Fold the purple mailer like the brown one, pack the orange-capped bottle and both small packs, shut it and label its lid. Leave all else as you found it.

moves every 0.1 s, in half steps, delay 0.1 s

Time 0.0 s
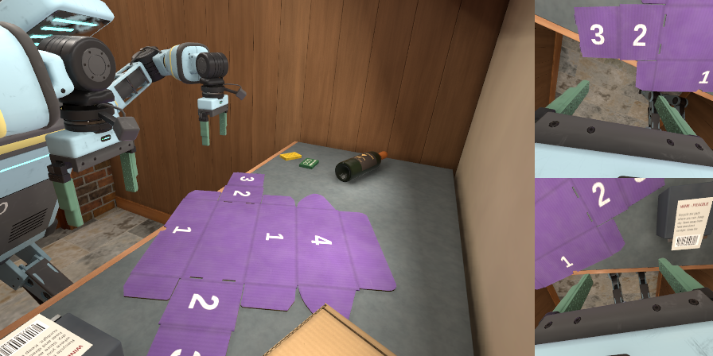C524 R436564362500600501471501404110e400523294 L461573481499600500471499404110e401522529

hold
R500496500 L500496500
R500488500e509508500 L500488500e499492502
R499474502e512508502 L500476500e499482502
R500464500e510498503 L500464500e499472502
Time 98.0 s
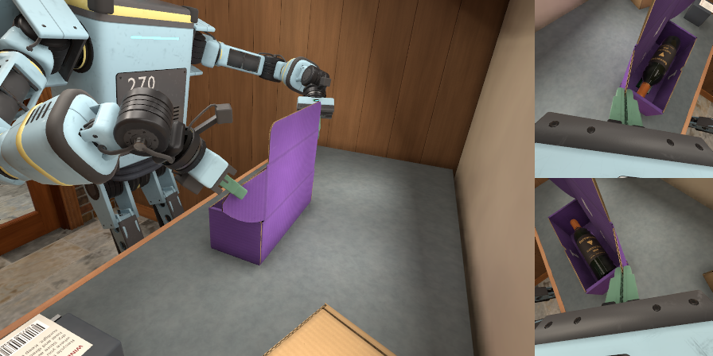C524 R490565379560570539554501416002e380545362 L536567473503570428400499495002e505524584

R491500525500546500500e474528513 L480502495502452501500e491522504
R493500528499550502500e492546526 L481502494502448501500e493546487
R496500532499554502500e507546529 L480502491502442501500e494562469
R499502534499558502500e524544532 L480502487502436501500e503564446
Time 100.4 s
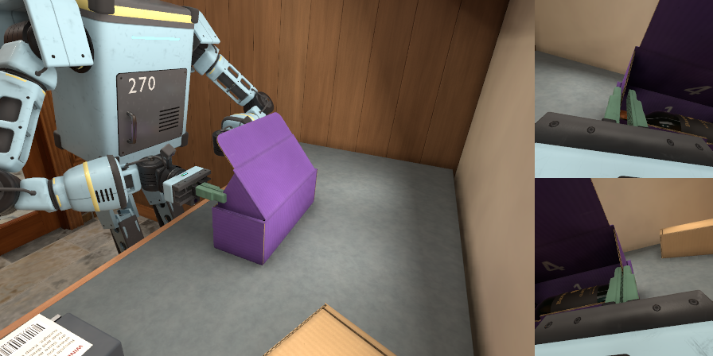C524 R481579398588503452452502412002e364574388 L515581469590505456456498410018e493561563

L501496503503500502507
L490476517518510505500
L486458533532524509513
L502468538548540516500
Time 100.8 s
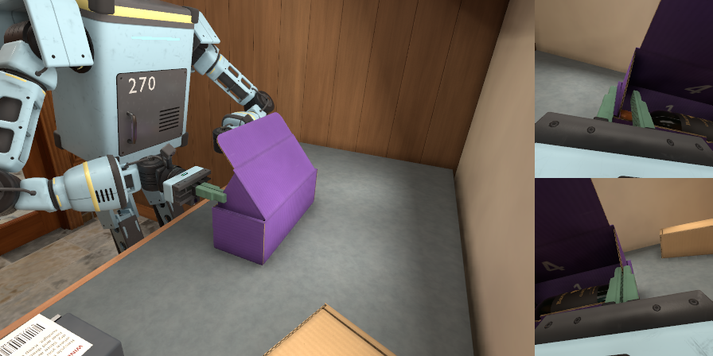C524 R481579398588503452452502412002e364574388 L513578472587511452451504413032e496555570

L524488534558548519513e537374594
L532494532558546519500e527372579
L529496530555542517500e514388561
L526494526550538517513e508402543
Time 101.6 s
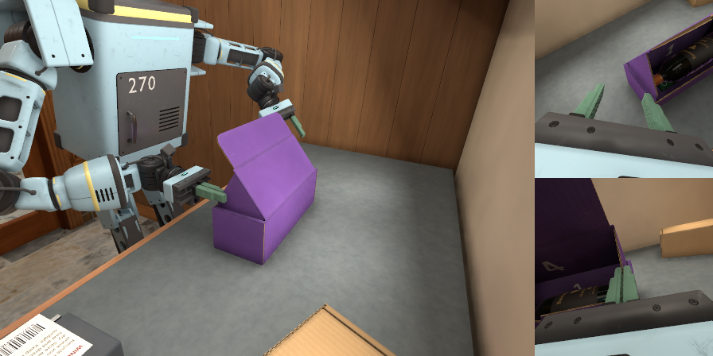C524 R481579398588503452452502412002e364574388 L522572484544569442410532470071e504514589

L508460493542534515500
L507454488542534515500e526446450
L506440478548536518513e533464425
L500418463559544522500e540458385
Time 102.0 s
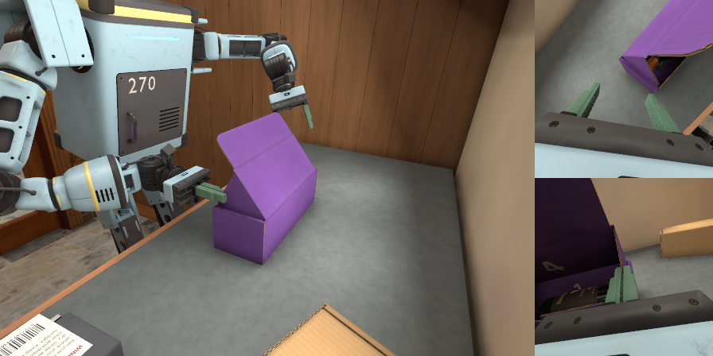C524 R481579398588503452452502412002e364574387 L525563482524588458404528502084e509502578

L487412438559546522507
L473426409549540518500
L462462392536528513500
L455490381521516507500e491482344
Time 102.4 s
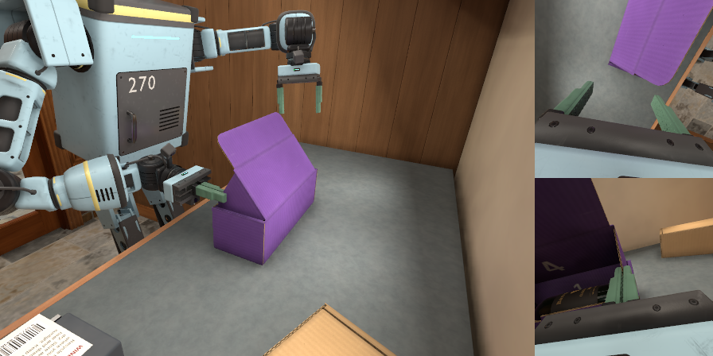C524 R481579398588503452452502412002e364574388 L523546467503600491408506539097e514493544

L452506377510508503503e479494358
L450512376508506502500e468502361
L461510402506504501500
L481506453
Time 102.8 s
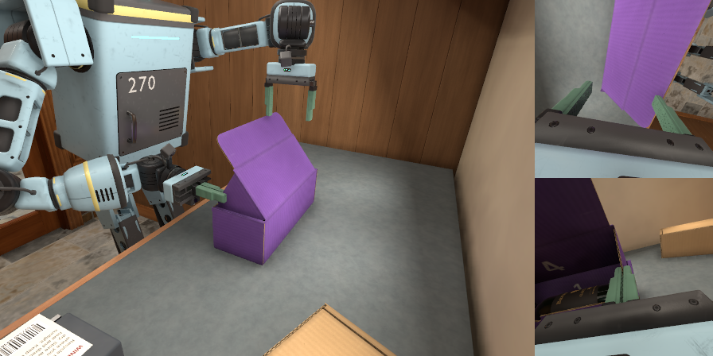C524 R481579398588503452452502412002e364574388 L513547441500600500411499545100e508492515

hold
hold
hold
hold
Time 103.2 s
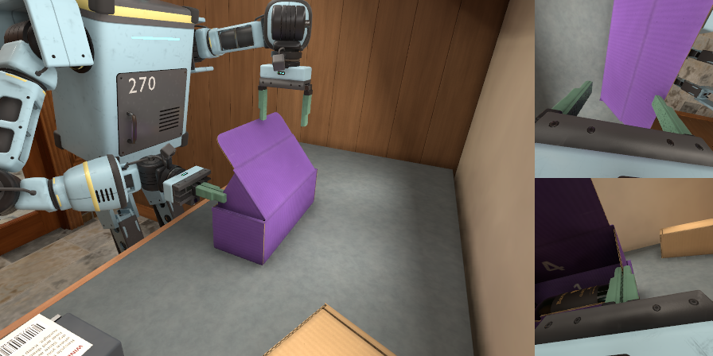C524 R481579398587503452452502413002e364574388 L512547438500600500411500545100e508492514

L495514502
L488528505
L482538508
L478542511
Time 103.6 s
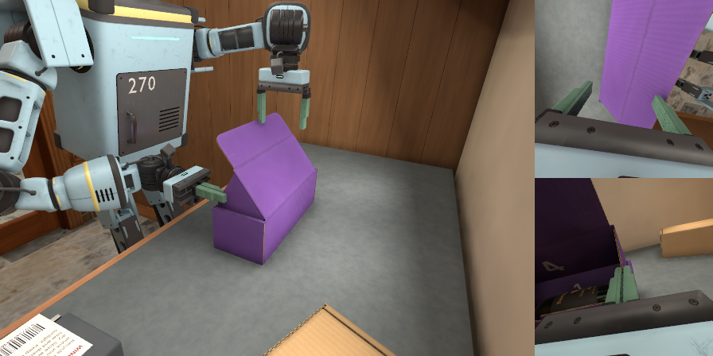C524 R481579398588503452452502412002e364574388 L510551438500600500411500545100e508495515

L481550510
L486556508
L494558503e504522505
L500554500500500500500e500522500
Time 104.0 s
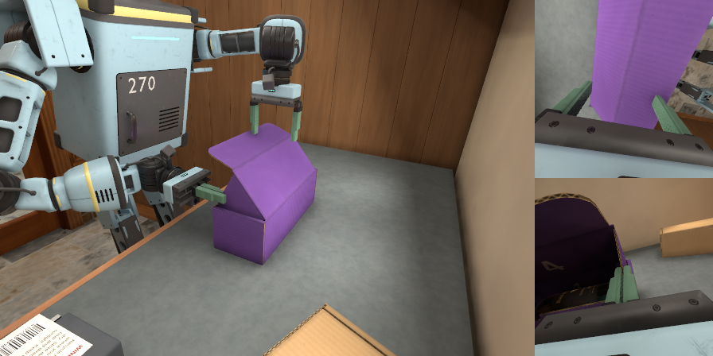C524 R481579398588503452452502412002e364574388 L505560441499600501411498545101e509499516

L505552498509500517500e494536483
L508552498517500535500e484548459
L508548498520500539493
L508528498511500522500
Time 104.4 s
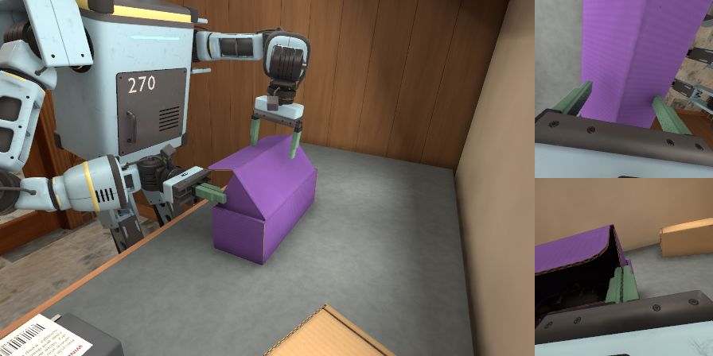C524 R481579398588504452452502412002e364574388 L506570440481598510413478544101e506508509

hold
hold
R499502502501500503512
hold
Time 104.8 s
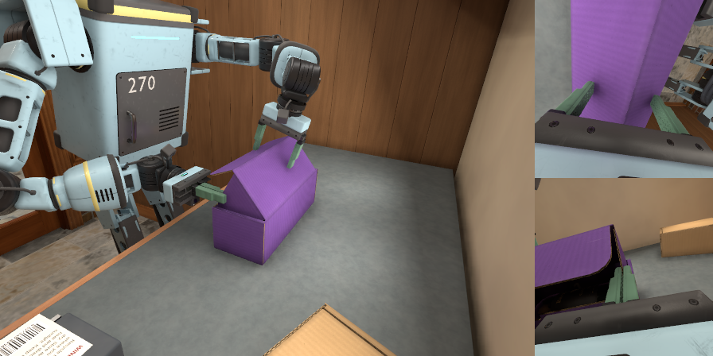C524 R481579398588504452452502412003e364574388 L506572440475596513415471544095e506509508

hold
hold
R495500502
R472500514 L505508498497500496500
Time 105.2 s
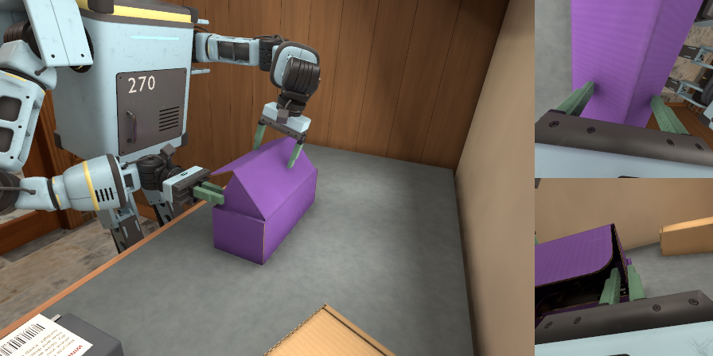C524 R480579399588505452452502412014e364574388 L506572440475596513415472544095e506509508

R449498526 L508510498497500494493
R437496534 L511512497493500487500
R439492523e455486495 L509514496492500482500
R445484483e456464468 L511514497490500481500
